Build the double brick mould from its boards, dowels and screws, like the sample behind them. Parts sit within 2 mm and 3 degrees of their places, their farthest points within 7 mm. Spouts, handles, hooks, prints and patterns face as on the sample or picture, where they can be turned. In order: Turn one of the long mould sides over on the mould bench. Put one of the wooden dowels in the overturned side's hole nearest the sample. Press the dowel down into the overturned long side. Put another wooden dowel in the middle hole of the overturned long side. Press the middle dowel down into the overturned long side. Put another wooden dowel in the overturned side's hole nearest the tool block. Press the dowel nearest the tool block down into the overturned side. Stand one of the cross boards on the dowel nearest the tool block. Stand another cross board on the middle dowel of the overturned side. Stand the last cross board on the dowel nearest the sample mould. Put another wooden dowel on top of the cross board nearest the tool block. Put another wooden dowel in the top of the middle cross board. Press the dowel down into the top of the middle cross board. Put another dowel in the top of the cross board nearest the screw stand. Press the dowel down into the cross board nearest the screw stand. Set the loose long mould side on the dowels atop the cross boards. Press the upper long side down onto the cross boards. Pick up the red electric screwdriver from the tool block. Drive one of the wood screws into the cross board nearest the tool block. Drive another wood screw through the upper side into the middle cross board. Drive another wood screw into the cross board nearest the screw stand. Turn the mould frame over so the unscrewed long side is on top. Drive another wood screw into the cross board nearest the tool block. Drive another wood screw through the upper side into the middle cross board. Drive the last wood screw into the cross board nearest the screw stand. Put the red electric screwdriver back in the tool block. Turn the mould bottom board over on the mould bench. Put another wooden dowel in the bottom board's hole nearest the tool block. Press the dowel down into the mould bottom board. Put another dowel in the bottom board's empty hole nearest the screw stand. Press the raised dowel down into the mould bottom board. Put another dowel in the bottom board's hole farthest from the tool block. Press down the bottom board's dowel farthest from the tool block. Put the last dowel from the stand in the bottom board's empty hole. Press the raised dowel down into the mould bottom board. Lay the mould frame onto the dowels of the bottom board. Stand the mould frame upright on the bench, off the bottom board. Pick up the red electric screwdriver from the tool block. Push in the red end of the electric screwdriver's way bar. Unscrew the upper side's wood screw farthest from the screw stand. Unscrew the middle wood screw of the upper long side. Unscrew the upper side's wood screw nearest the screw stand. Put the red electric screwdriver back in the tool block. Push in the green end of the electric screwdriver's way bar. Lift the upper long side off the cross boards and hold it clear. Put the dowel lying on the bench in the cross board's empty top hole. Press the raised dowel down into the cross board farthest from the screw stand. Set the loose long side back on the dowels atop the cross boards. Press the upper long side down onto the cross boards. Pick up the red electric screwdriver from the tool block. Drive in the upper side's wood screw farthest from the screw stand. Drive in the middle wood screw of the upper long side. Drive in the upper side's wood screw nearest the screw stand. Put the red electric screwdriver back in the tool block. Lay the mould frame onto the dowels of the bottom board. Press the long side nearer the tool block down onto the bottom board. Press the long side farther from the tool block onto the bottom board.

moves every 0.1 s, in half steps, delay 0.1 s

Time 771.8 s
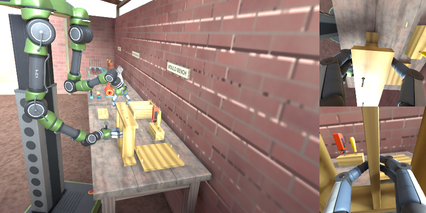C519 R450655561596496528528500404011t500487644i512516646m488515646e345599499 L437624601501600500595499532063t500540645i512460646m488460646e344597623

hold
L500476502
hold
hold
L500480502
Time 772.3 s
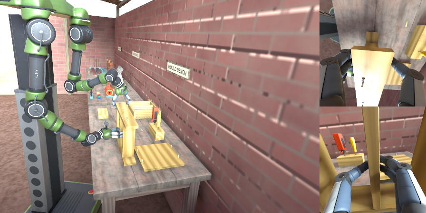C519 R450655561596496528528500404011t500487644i512516646m488515646e345599499 L438623601501600500595499532063t500540645i512460646m488460646e345597623

R494522494 L500484502
L500488502
R494520494 L500488502
R494518494 L500490502
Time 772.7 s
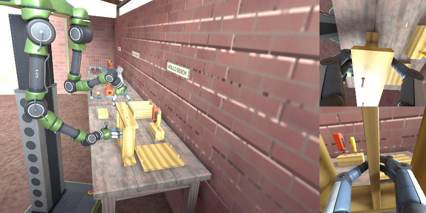C519 R450655561596497528528500404011t500487644i512516646m488515646e345599499 L437624601501600500595499532063t500540645i512460646m488460646e344597623

R496514494 L500492502
L500494500
R496512494 L500496500
R496510494 L500498500
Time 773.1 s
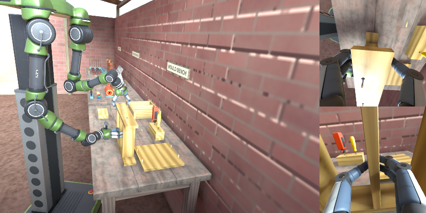C519 R450655561596498528528500404011t500487644i512516646m488515646e345598499 L438625602501600500595499532062t500539645i512460646m488460646e344597623

R496508494 L500500500
hold
hold
hold
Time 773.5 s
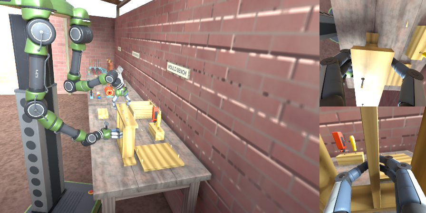C519 R450656561596498528528500404011t500487644i512516646m488515646e345598499 L438626602501600500595499532062t500539644i512460646m488460646e343597623

L498494498
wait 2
R496508496t500516493i500486495m500487495 L498496498
R496506496t500499500i500499500m500499500 L498498498
Rt500499500i500501500m500501500 L498500498
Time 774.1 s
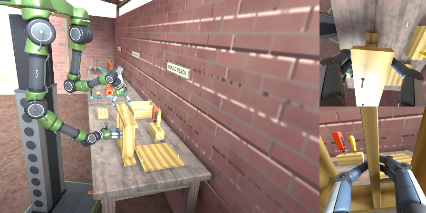C519 R450656561596498528528500404013t500486644i512516647m488516646e345598499 L438626602501600500595499532062t500539644i512460646m488461646e343597623

R496502498t500498500i500503500m500503500 L498500496
Rt500498500i500504500m500504500
Rt500492500i500508500m500508500 Lt500469489i500526494m500526494
Rt500490501
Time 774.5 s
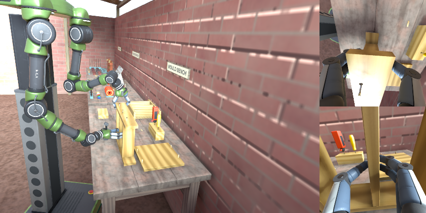C519 R449656561596499528528500404019t500483644i512519647m488519646e344598499 L438627601500600500595500532045t500530643i512468644m488468644e343597623

Rt500492501i500505500
hold
hold
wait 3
R498500500
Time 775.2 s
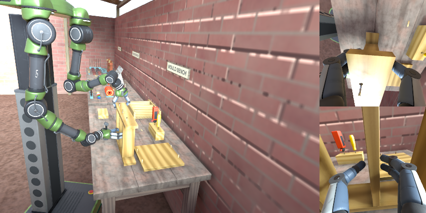C519 R449656561596499528528500404034t500474645i512525647m488525646e344598499 L438627601500600500595500532044t500530643i512469644m488469644e343597623

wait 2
R476500493 L498504504
R451500487 L497512510
R420502477 L495512510
R406500473496498500500
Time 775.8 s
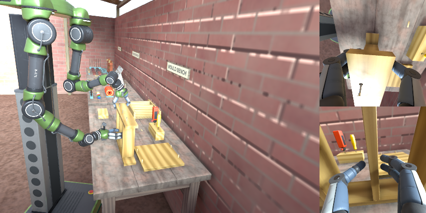C519 R445657560596499528528500404034t500474645i512525647m488525646e342598497 L438628603500600499595500532044t500530643i512469644m488469644e342597623

R411506481482494501500
R428508496468490502500 L498496498
R446512509458488502500
R457512515456486503500
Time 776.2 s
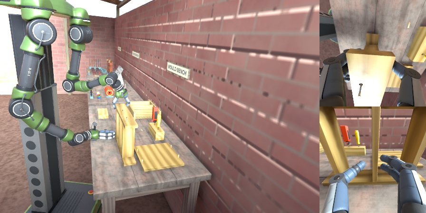C519 R430658557595504531532488406034t500474645i512525647m488525646e332595489 L437629603500600499595500532044t500530643i512469644m488469644e341596623

R461512516454486503500
R463512516454486503500
R469510514458488504500
R473508514464490504500
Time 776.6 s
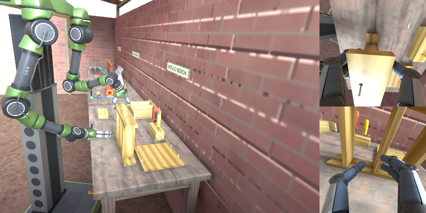C519 R423661560592515537540464416034t500474645i512525647m488525646e329592481 L437629603500600499595500532044t500530643i512469644m488469644e342596623

R477506513468490502500
R481506513472490502500
R483506511474492502500
R485506511476494501500
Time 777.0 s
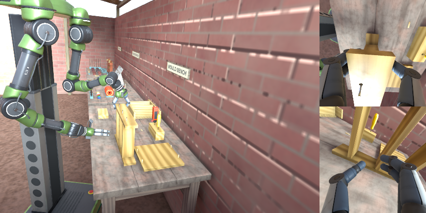C519 R420662563589524539545450426034t500474645i512525647m488525646e330591476 L437629603500600499595500532044t500530643i512469644m488469644e341596623

R485504511476494501500
R483504515474492504500
R481506517470492504500
R481508519464490502500
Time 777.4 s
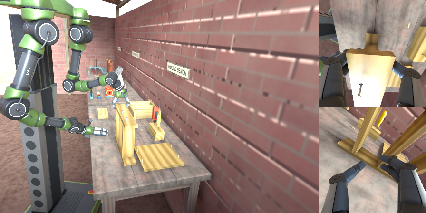C519 R417663566587531539549440437034t500474645i512525647m488525646e334591473 L437629603500600499595500532044t500530643i512469644m488469644e341596623

R481506523460490502500
R482506527456488503500
R484504533454488503500
R486504537454488503500
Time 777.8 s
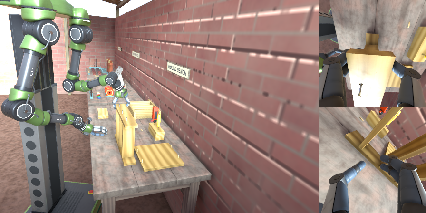C519 R413665570584541536554428456034t500474645i512525647m488525646e340592472 L437629603500600499595500532044t500530643i512469644m488469644e341596623

R488504543454488503500
R491502547452486505500
R497500554452486505500
R506498566452486505500
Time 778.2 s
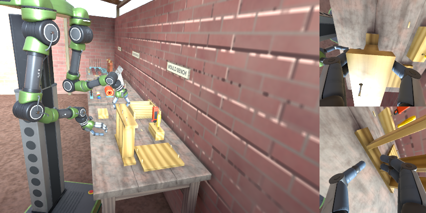C519 R412666577580552529558420482034t500474645i512525647m488525646e347595479 L437629603500600499595500532044t500530643i512469644m488469644e341596623

R519494581454488505500
R536492594458488504500
R556492597468492504500
R571498586480494503500
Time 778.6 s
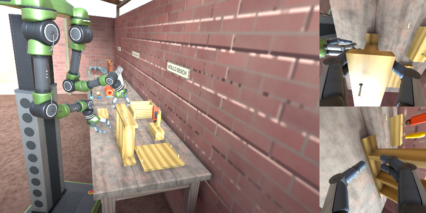C519 R416665591577560521560420508034t500474645i512525647m488525646e355599498 L437629603500600499595500532044t500530643i512469644m488469644e342596623

R580510561
R572518534
R547514513
hold
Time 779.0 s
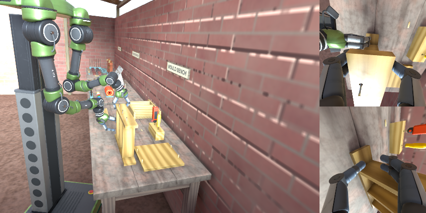C519 R429667602576562518561422514034t500474645i512525647m488525646e362599517 L437629603500600499595500532044t500530643i512469644m488469644e342596623

hold
hold
R512502501502504494500
R528506504501506488500
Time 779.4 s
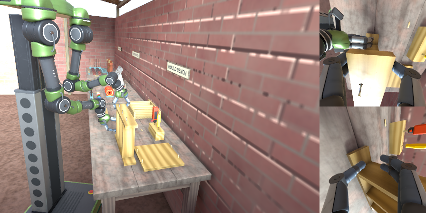C519 R430668602576562518561422514034t500474645i512525647m488525646e363598518 L437629603500600499595500532044t500530643i512469644m488469644e342596623

R542508506503508482500
R544510505503508482500
R544512505503508482500
R540514506503506484500
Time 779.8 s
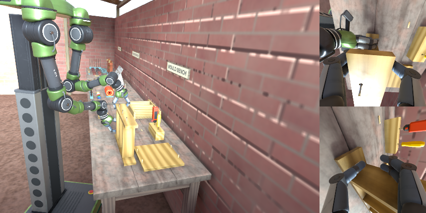C519 R438669603583554515553416510034t500474645i512525647m488525646e365598522 L437629603500600499595500532044t500530643i512469644m488469644e342596623

R530520504503504488500
R518526501502502492500
R506522500502502496500 Lt500469488i500524495m500525495
R500514498
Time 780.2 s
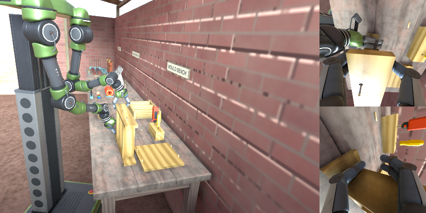C519 R443673604587548514547412508034t500474645i512525647m488525646e368597526 L437629603500600499595500532044t500530643i512469644m488469644e342596623

R498506498
R498502498
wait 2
Rt500499500
R498500498
R498502498 L498494498
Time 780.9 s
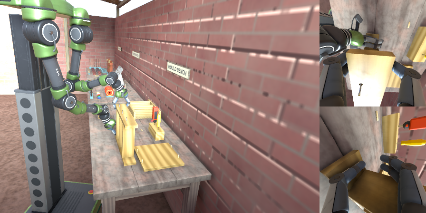C519 R443675604587548514547412508034t500474645i512525647m488525646e368596528 L437629603500600499595501532045t500530643i512469644m488469645e342596623

R498504498 L498490498
R498508498 L498488498
R498510498 L498486498
R498512498 L500484498
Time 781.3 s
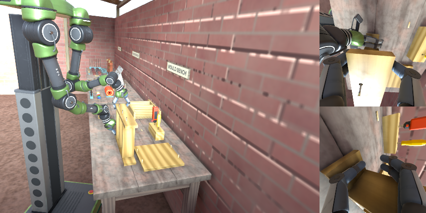C519 R443675604586549514548413508033t500475645i512525647m488525646e368596528 L437629603500600499595501532045t500530643i512468644m488468645e342596623

R498514496t500497501 L500482498
R500514496t500496501 L500480500
R500516496t500494501 L500478500
Rt500493500
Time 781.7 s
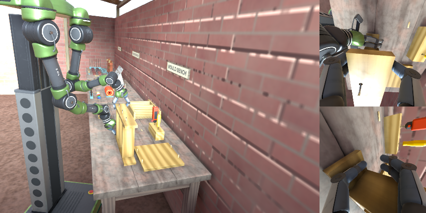C519 R443675604585550514550414508030t500478646i512525647m488525646e369596528 L437629603500600500595500532045t500530643i512468645m488468645e341596623

Rt500492500 L500478498
Rt500490500
hold
Rt500488501
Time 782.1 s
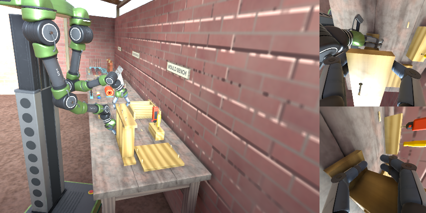C519 R444675605585551514550414508029t500479645i512525647m488525646e369596528 L437629603501600500595500531045t500530643i512468645m488468645e341596623

Rt500488501
Rt500487501
Rt500487501
R496516492t500486501
R496518492t500485501 L500476498
hold
R495520490t500484501 L500474498
R495522490 L500472498
Rt500483501
Rt500482501
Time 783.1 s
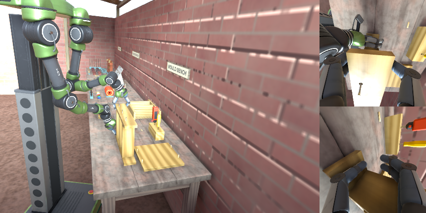C519 R444675605585551515551414508031t500477645i512525647m488525646e369596528 L437629603501600500595500531046t500530643i512468645m488468645e341596623

R495522490t500481501 L500472498
Rt500480501
hold
Rt500479501
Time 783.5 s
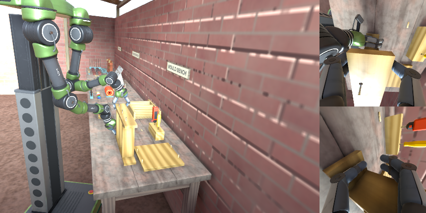C519 R444675605584552515551414508031t500477645i512525647m488525646e369596528 L437629603501600500595499532046t500531643i512468645m488468645e341596623

Rt500478501
hold
Rt500477501
Rt500477501
R493526490t500476501 L500470498
Rt500476501
R493528488t500475501 L500468498
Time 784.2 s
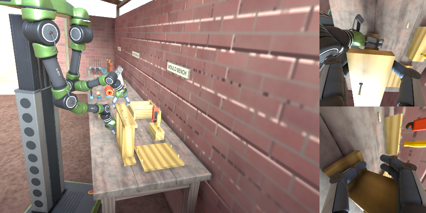C519 R444675605584552515551414508032t500477645i512525647m488525646e369596528 L437629603501600500595499532046t500531643i512468645m488468645e341596623

hold
R495530488t500474501 L500470498
Rt500473501 L500472498
hold
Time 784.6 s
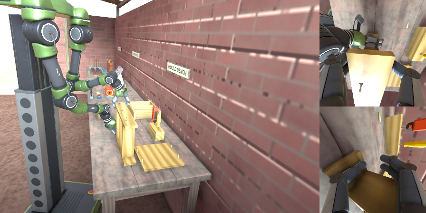C519 R444675605584552515551414508031t500477645i512525647m488525646e369596529 L437627603501600500595499532046t500531643i512468645m488468645e341596623

Rt500472501
hold
hold
Rt500471500
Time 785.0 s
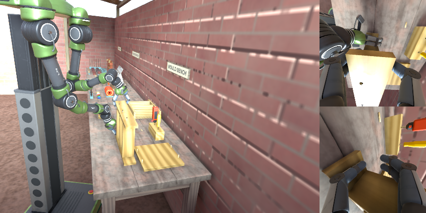C519 R444675605584552515551414508032t500476645i512525647m488525646e370595529 L437624603501600500595499532044t500530643i512469645m488469645e343597623

R495528488
R495524488
R495518488
R495514486t500471501
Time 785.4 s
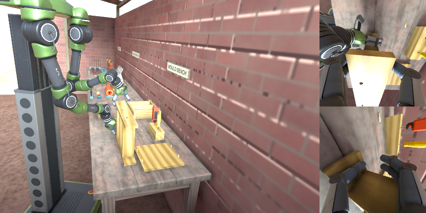C519 R444675605584551515551414508033t500475645i512525647m488525646e370596529 L437624603501600500595499532044t500530643i512469645m488469645e343597623

R495510486
R495508486
R495504486 Lt500470489i500525494m500526493
R495502486t500476501 L496500500
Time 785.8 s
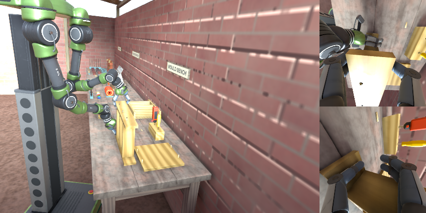C519 R444674605586549514549413507037t500471645i512525647m488525646e369596528 L437624603501600500595499532044t500530643i512469645m488469645e343597623

R493500486t500478501
Rt500481501
Rt500484501
Rt500487500
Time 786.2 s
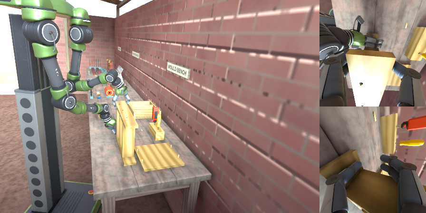C519 R444673604587548514547412507043t500465646i512525647m488525646e368596527 L437624603500600500595500532044t500530643i512469645m488469645e343597623

Rt500490500
Rt500492501
Rt500493501
Rt500495501
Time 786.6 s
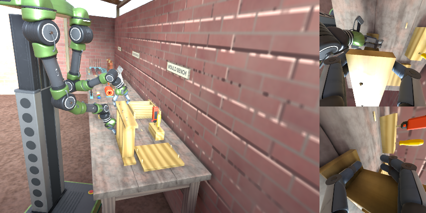C519 R444673604587547514547412507043t500465646i512525647m488525646e368596527 L437624603500600500595500532044t500530643i512469645m488469645e343597623

R498508492t500496501
Rt500497501
R498502494t500494500i500503500m500503500
R500496496t500494500
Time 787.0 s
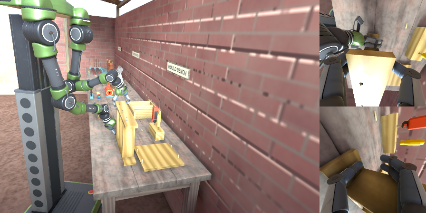C519 R444673604587548514547412507040t500468647i512525647m488525646e368596527 L437624603500600500595500532044t500530643i512469645m488469645e343597623

R500490498
R498486498t500496500
R494480498t500499499 L498498498
R486474497t500504499
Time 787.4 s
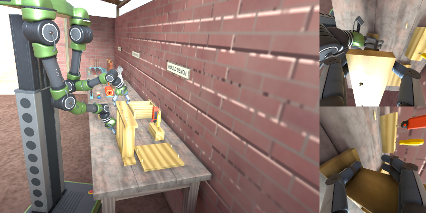C519 R444672603587548514547412507048t500463647i512528647m488528647e368597526 L437625603500600500595500532044t500530643i512469645m488469645e343597623

R484474497t500507499
hold
R494492498t500505500
R496498498
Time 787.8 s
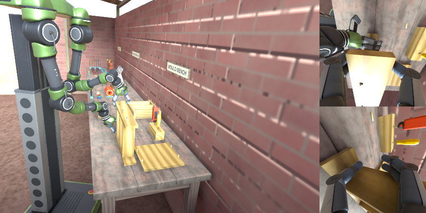C519 R442668603587548514547412507042t500469646i512528647m488528647e366597524 L437624603500600500595500532044t500530643i512469645m488469645e343597623

Rt500501500
hold
R480488497
R441468491500500498500
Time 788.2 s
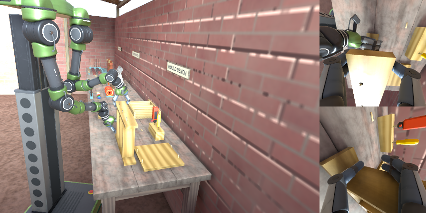C519 R442668603587548514547412507040t500471646i512528647m488528647e366597524 L437625603500600500595500532044t500530643i512469645m488469645e343597623

R409444485502500494500
R395424480505496486500
R397410478511494477500
R402404476512492471500
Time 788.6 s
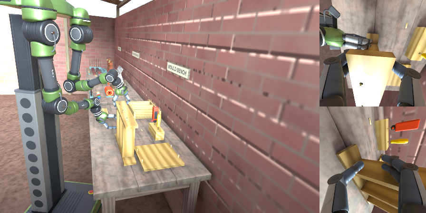C519 R427658601589544516543410507040t500471646i512528647m488528647e361599515 L437625603500600500595500532044t500530643i512469645m488469645e343597623

R410400471512490467500
R418398463514490465500
R431396448514488463500
R450398431514488461500
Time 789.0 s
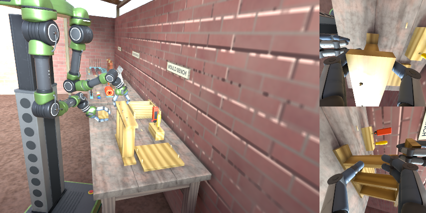C519 R412641596594525524525403502040t500471646i512528647m488528647e357599500 L437625603500600500595500532044t500530643i512469645m488469645e343597623

R479408413514490463500
R512424401512492469500
R542444393511494475500
R566464394507496482500
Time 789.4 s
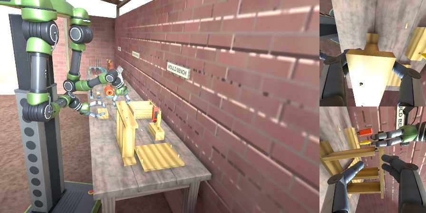C519 R409625581595505531506400495040t500471646i512528647m488528647e357596480 L437624603500600500595500532044t500530643i512469645m488469645e343597623

R577480413503496488500
R583490447
R569496478502500496500
R544498495
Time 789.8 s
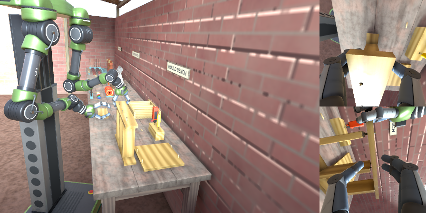C519 R423621568594498533500400493040t500471646i512528647m488528647e347591467 L437624603500600500595500532044t500530643i512469645m488469645e343597623

hold
hold
hold
hold
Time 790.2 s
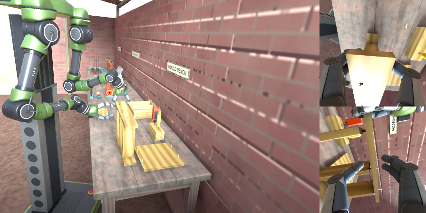C519 R427621568595497532499400492040t500471646i512528647m488528647e343591469 L437625603500600500595500532044t500530643i512469645m488469645e343597623

R516498507498498500500t500503499i500497499m500498499
R533498514496498500500t500513496i500490497m500491498
R547498519t500505499i500496499m500497500
R551500521t500514496i500489497m500489498
